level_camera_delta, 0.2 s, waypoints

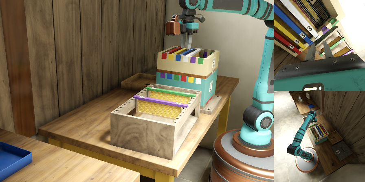R 257 259 1503, 0 100 0, 59 0 -81, 27. Camera 609, 1 32 95, 100 -3 0

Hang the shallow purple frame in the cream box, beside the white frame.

R472520449499522500500
